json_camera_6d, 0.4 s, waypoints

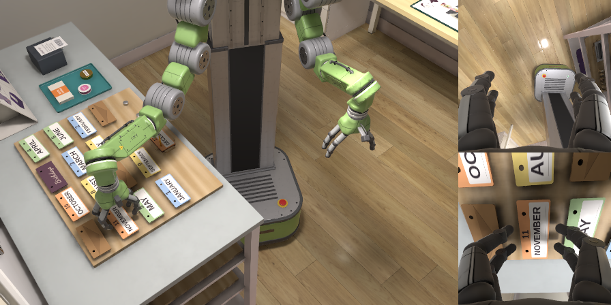R -333 189 1468, 2 65 76, 79 -48 39, 68, tips 18 -42 146, 18 42 147, -18 42 147, -18 -42 146. L 386 -20 1569, 2 65 76, -98 16 -11, 126, tips 18 74 147, 18 -74 147, -18 -74 147, -18 74 147. Base. Camera 1285, -2 -65 -76
{"right": {"position": [-0.333, 0.189, 1.468], "rotation": [-0.612, -0.591, 0.525, 0.790, -0.475, 0.387], "gripper": 0.068, "thumb": [0.018, -0.042, 0.146], "index": [0.018, 0.042, 0.147], "middle": [-0.018, 0.042, 0.147], "ring": [-0.018, -0.042, 0.146]}, "left": {"position": [0.386, -0.020, 1.569], "rotation": [0.195, 0.744, -0.639, -0.981, 0.162, -0.111], "gripper": 0.126, "thumb": [0.018, 0.074, 0.147], "index": [0.018, -0.074, 0.147], "middle": [-0.018, -0.074, 0.147], "ring": [-0.018, 0.074, 0.147]}, "base": [0.000, 0.000, 0.000]}

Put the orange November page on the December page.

{"right": {"position": [-0.332, 0.201, 1.479], "rotation": [-0.612, -0.591, 0.525, 0.790, -0.475, 0.387], "gripper": 0.068, "thumb": [0.018, -0.042, 0.146], "index": [0.018, 0.042, 0.147], "middle": [-0.018, 0.042, 0.147], "ring": [-0.018, -0.042, 0.146]}, "left": {"position": [0.386, -0.020, 1.569], "rotation": [0.195, 0.743, -0.640, -0.981, 0.161, -0.112], "gripper": 0.126, "thumb": [0.018, 0.074, 0.147], "index": [0.018, -0.074, 0.147], "middle": [-0.018, -0.074, 0.147], "ring": [-0.018, 0.074, 0.147]}, "base": [0.000, 0.000, 0.000]}
